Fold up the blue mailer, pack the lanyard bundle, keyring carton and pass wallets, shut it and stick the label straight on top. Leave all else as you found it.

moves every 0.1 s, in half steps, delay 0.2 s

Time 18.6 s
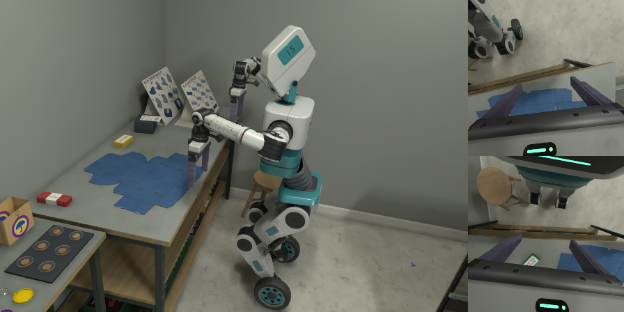C527 R519664664500600500469500405128e541609735 L481687555500600500469500405128e544627515

hold
B497500504
B490500516
B480499531
L503500497 B471499545
B464498556
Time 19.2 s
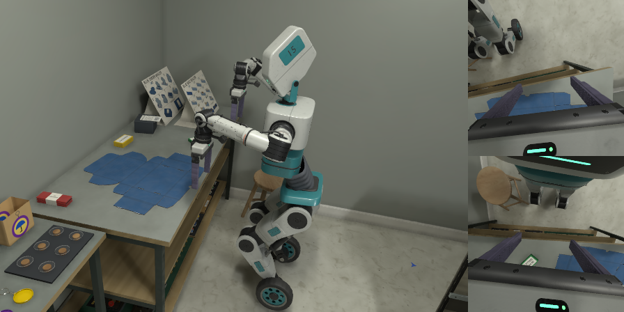C527 R522664660500600500474500403128e541609732 L489687548500600500474500403128e555627512

R501500498 L501498498 B458498564
L502498500 B455497569
B455497570
B457497567
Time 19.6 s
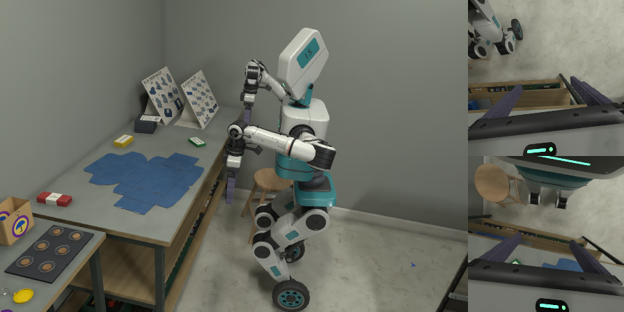C527 R537664642500600500493500400128e542609716 L526687526500600500493500400128e597626504

L500500500 B462498560
L500500500 B468498551
R498500500 B475499539
B484500525
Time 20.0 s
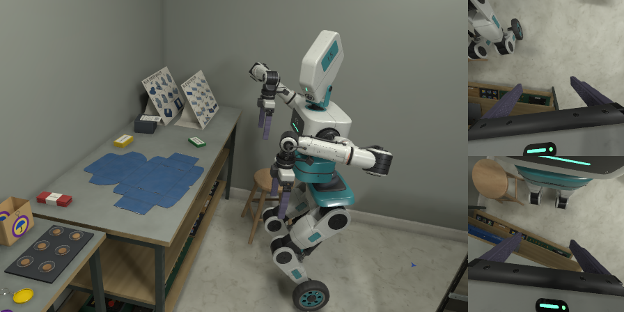C527 R553664629500600500510500400128e545609705 L562687513499600500510500400128e632626503

L496502501 B495500511
R496502501 L494502501 B506500504
B518500505
B530500511
